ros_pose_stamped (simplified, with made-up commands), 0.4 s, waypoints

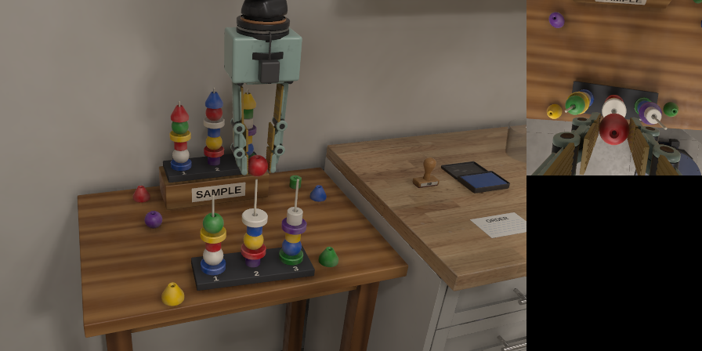R 658 436 268, 0 0 -100, -7 -100 0, 41. Base. Camera -197 729 720, 83 -30 -47, -31 -95 5
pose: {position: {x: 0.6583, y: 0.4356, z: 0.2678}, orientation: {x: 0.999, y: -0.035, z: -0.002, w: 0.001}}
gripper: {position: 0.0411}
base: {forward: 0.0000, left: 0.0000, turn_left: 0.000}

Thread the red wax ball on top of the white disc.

pose: {position: {x: 0.6580, y: 0.4355, z: 0.2332}, orientation: {x: 0.999, y: -0.035, z: -0.001, w: 0.001}}
gripper: {position: 0.0354}
